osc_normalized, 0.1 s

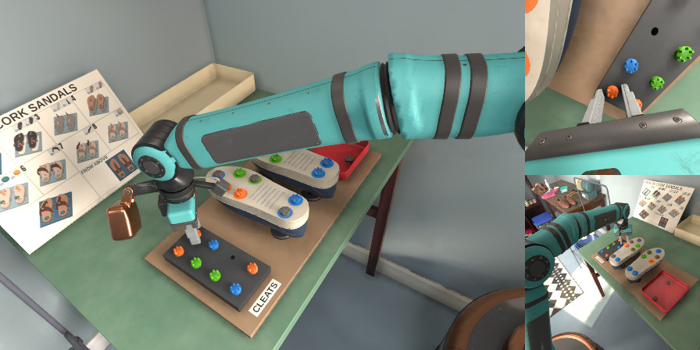R 757 449 42, 0 0 -100, -84 55 0, 32. Camera 280 603 610, 59 -44 -67, -67 -74 -10

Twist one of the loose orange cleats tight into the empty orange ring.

[0.000, -0.002, 0.000, 0.000, 0.000, 0.000, 1.00]
